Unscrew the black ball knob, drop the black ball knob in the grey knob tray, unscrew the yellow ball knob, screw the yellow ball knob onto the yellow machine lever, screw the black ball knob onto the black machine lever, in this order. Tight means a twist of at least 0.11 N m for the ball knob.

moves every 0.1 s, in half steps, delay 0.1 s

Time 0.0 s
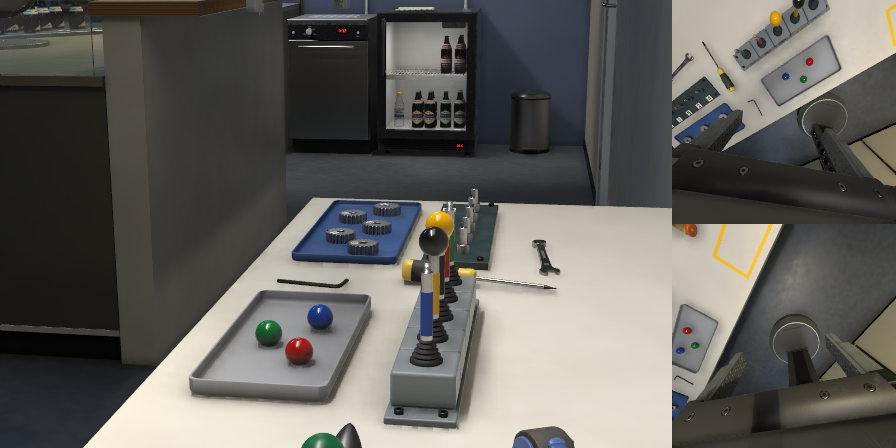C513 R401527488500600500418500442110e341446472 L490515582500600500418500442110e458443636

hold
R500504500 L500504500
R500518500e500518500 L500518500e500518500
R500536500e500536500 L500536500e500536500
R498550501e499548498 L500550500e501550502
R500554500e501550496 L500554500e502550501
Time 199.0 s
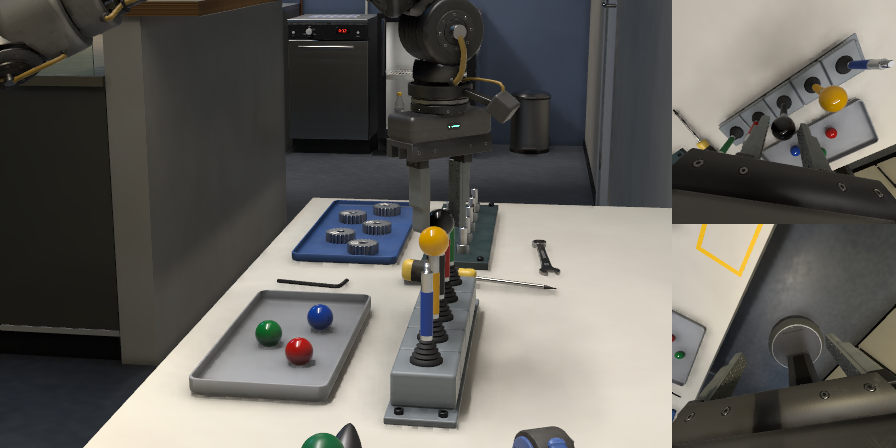C513 R401547488500600500418500442110e341466472 L529574555501600501424501435040e483490595

L500500500500392500460
L499498498500470500500
L498500501500556500500
L499500498500610500500
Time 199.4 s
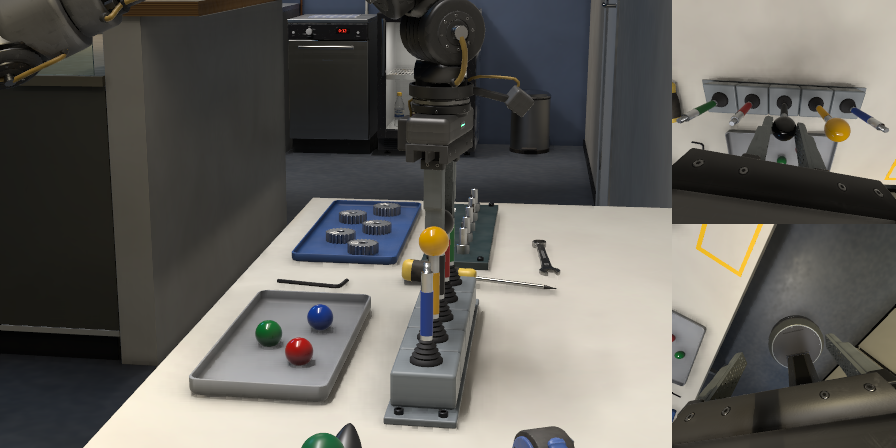C513 R401547488500600500418500442110e341466472 L529575555500600500460501408031e483489594

L498500499500622500500
L498500499500624500500
L498500499500624500500
L498500501502622499500
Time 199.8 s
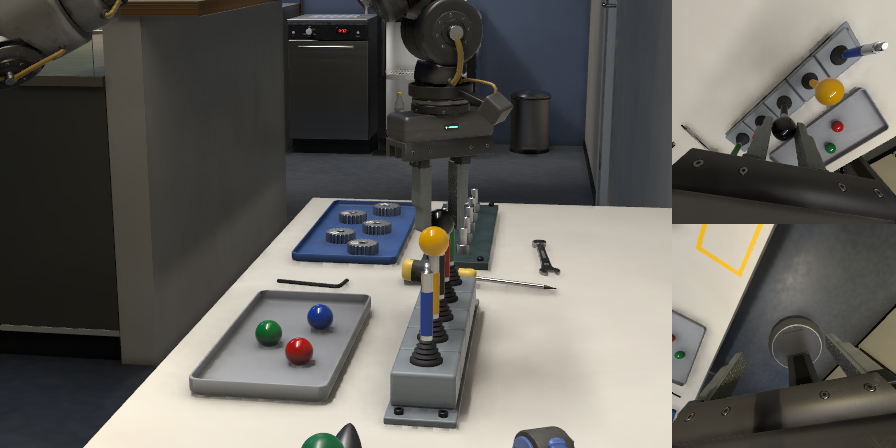C513 R401547488500600500418500442110e341466472 L529575555501600500406501467031e481485593

L498500499502622499500
L498500499502622499500
L498500499502622501500
L498500499501624502500
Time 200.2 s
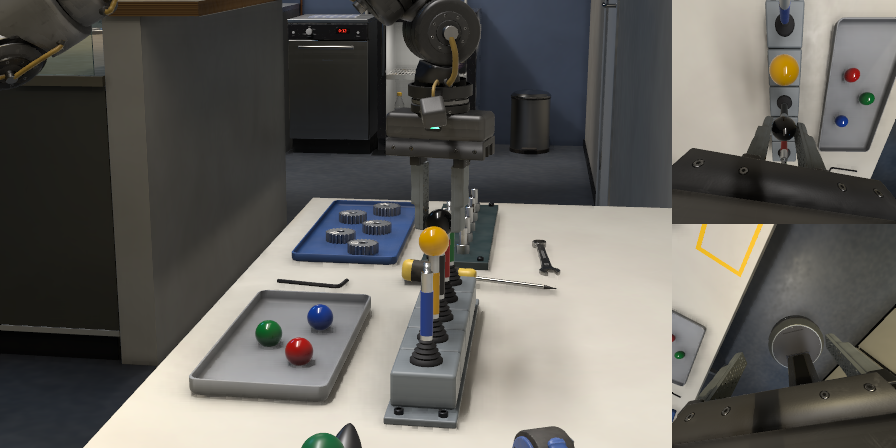C513 R401547488500600500418500442110e341466472 L529575555501600500412501548031e479481591

L498500499501622502500e490486488
L498500499500622500500e496494493
L498500499502622499500e497496497
L498500499502622499500e499500498
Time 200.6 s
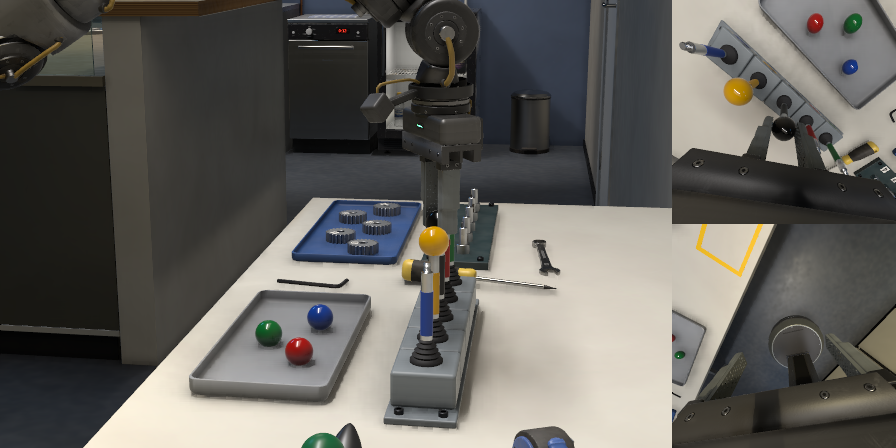C513 R401547488500600500418500442110e341466472 L529575555501600500477500597031e477478588

L498498499501622502500e499500498
L498498499501624502500e499500498
L498498499500624500500e500498500
L498498499500622500500e502500501
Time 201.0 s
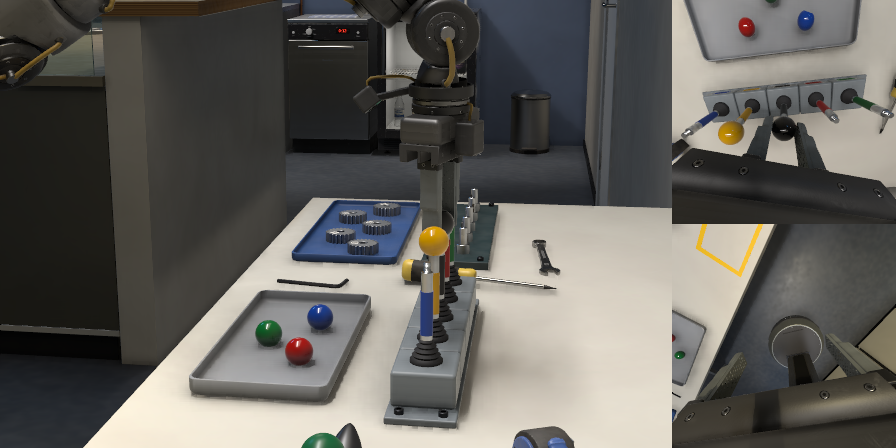C513 R402547488500600500418500442110e341466472 L529575555500600500557499582031e476478588

L498498499500624500500e500500500
L498498499500622500500e502502499
L498498499500622500500e499500498
L498498499500622500500e501500498
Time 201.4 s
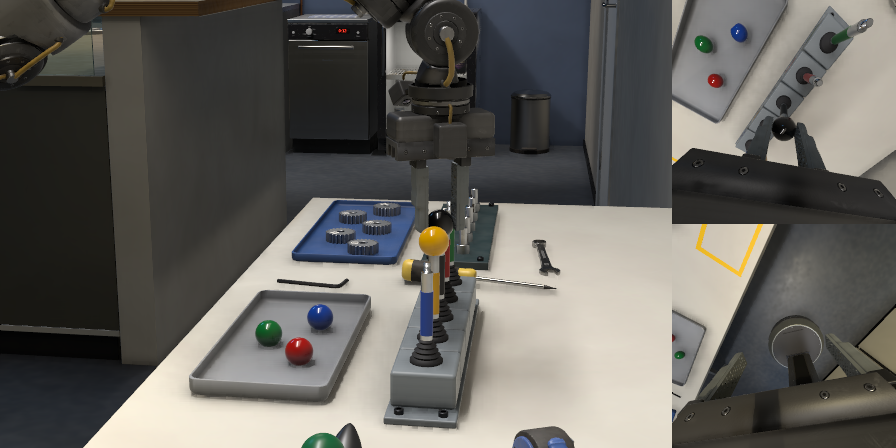C513 R402547488500600500418500442110e341466472 L529575555501600500599499513031e476478588

L498498499502622499500e499500498
L498498499502622499500
L498498499500624500500
L498498499501624502500e490488482
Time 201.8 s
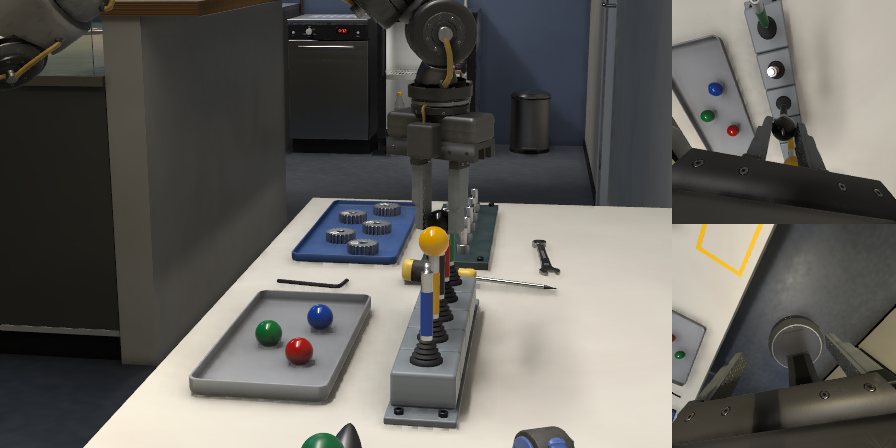C513 R402547488500600500418500442110e341466472 L529575555501600500576499435031e476477587

L498498499501616502500
L498498499501574502500
L498498499500532500500
hold
